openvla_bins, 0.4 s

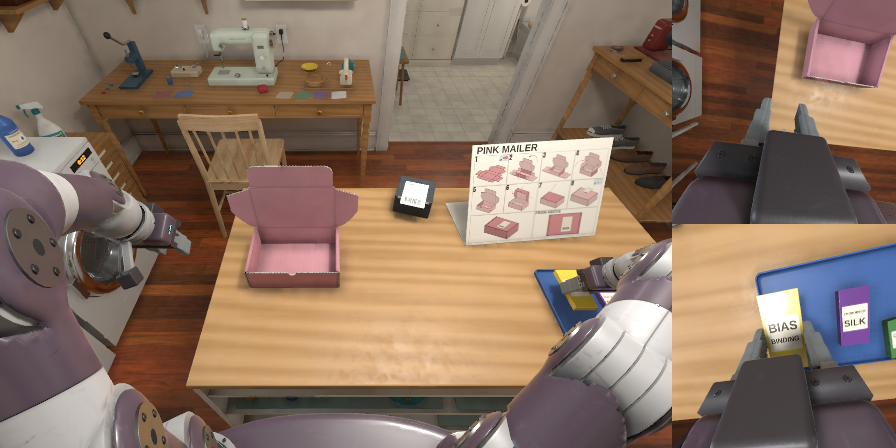R 605 159 819, 1 38 92, 100 -1 -1, 52. L -318 44 642, 3 33 94, 100 1 -3, 36. Base. Head 0 47. Camera 1650, 0 -68 -73

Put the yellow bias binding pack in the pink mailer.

56 117 124 128 128 128 115 128 128 128 128 128 128 98 128 128 128 128 128
